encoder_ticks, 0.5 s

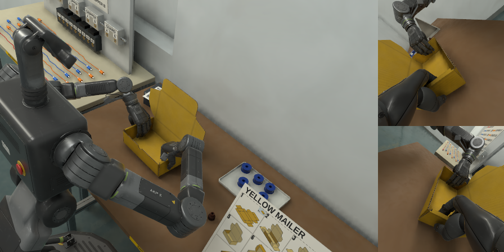R joints 48 42 -60 97 83 -61 -41, 436 -109 49, 0 3 -100, 15 99 3, 4, tips 16 32 124, 24 49 124, 7 52 125, -13 55 121, -26 56 109. L joints 39 31 -41 85 80 -76 -61, 461 121 30, 0 -5 -100, 0 100 -5, 3, tips 15 -39 123, 20 -57 124, 5 -58 125, -12 -59 122, -27 -61 109. Torso joints 313. Base. Camera -308 -835 1171, 57 49 -66, 72 -68 12
2591,2521,1371,3155,2990,1352,1587,4,16,32,124,24,49,124,7,52,125,-13,55,121,-26,56,109,2496,2402,1578,3014,2958,1181,1358,3,15,-39,123,20,-57,124,5,-58,125,-12,-59,122,-27,-61,109,313,0,0,2048

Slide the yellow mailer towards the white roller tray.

2587,2524,1373,3157,2986,1362,1594,0,20,67,107,20,36,117,5,41,120,-12,50,119,-25,51,108,2497,2401,1577,3012,2956,1182,1358,0,19,-72,105,20,-41,117,5,-50,122,-12,-55,120,-27,-60,109,313,14,3,2048
